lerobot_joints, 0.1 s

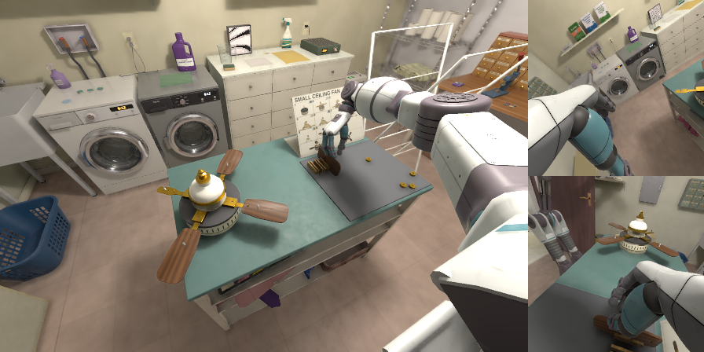R joints 92 54 -95 39 128 -102 -97, 635 -610 126, -39 -1 -92, 4 100 -2, 15, tips 21 40 153, 34 76 155, 10 76 155. L joints 13 84 46 125 90 -98 31, 454 477 559, 0 0 -100, -100 0 0, 119, tips 21 14 152, 30 -130 154, 6 -130 154. Torso joints 529. Base. Head -25 46. Camera 150 -34 686, 63 -29 -72, -42 -91 0
{"right_j1.pos": 91.8, "right_j2.pos": 54.0, "right_j3.pos": -94.8, "right_j4.pos": 39.3, "right_j5.pos": 128.0, "right_j6.pos": -102.2, "right_j7.pos": -96.6, "right_grip.pos": 13, "right_thumb_x.pos": 21.1, "right_thumb_y.pos": 40.2, "right_thumb_z.pos": 153.0, "right_index_x.pos": 33.9, "right_index_y.pos": 75.6, "right_index_z.pos": 154.8, "right_middle_x.pos": 9.5, "right_middle_y.pos": 76.0, "right_middle_z.pos": 154.8, "left_j1.pos": 13.4, "left_j2.pos": 83.8, "left_j3.pos": 45.7, "left_j4.pos": 124.9, "left_j5.pos": 89.5, "left_j6.pos": -97.9, "left_j7.pos": 30.6, "left_grip.pos": 100, "left_thumb_x.pos": 21.4, "left_thumb_y.pos": 13.5, "left_thumb_z.pos": 151.9, "left_index_x.pos": 29.9, "left_index_y.pos": -129.6, "left_index_z.pos": 153.6, "left_middle_x.pos": 5.8, "left_middle_y.pos": -130.1, "left_middle_z.pos": 154.5, "t1.pos": 529.0, "forward.pos": 0.0, "left.pos": 0.0, "turn_left.pos": 0.0, "pan.pos": -25.1, "tilt.pos": 46.1}

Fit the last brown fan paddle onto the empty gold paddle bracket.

{"right_j1.pos": 90.6, "right_j2.pos": 48.6, "right_j3.pos": -95.3, "right_j4.pos": 28.4, "right_j5.pos": 128.4, "right_j6.pos": -106.1, "right_j7.pos": -102.3, "right_grip.pos": 13, "right_thumb_x.pos": 21.1, "right_thumb_y.pos": 39.8, "right_thumb_z.pos": 153.0, "right_index_x.pos": 33.9, "right_index_y.pos": 75.6, "right_index_z.pos": 154.8, "right_middle_x.pos": 9.5, "right_middle_y.pos": 76.0, "right_middle_z.pos": 154.8, "left_j1.pos": 13.4, "left_j2.pos": 83.7, "left_j3.pos": 45.8, "left_j4.pos": 125.0, "left_j5.pos": 89.6, "left_j6.pos": -98.0, "left_j7.pos": 30.6, "left_grip.pos": 100, "left_thumb_x.pos": 21.4, "left_thumb_y.pos": 13.5, "left_thumb_z.pos": 151.9, "left_index_x.pos": 29.9, "left_index_y.pos": -129.6, "left_index_z.pos": 153.6, "left_middle_x.pos": 5.8, "left_middle_y.pos": -130.1, "left_middle_z.pos": 154.5, "t1.pos": 528.9, "forward.pos": 0.0, "left.pos": -0.1, "turn_left.pos": 0.0, "pan.pos": -25.0, "tilt.pos": 46.1}
